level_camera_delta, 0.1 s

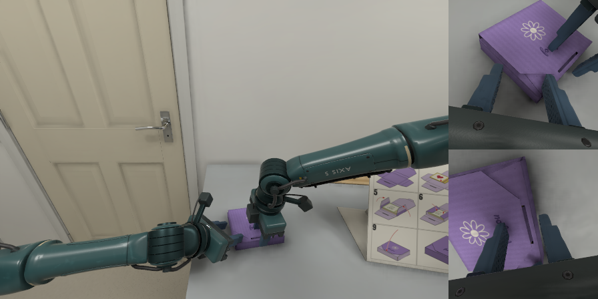R 98 421 333, -3 99 14, 17 14 -98, 38. L 17 417 336, 58 57 58, 71 -1 -70, 48. Base. Camera 458, 0 45 90, 100 0 0

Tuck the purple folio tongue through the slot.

R500505498502500500499 L495493495500500501499 B500500500
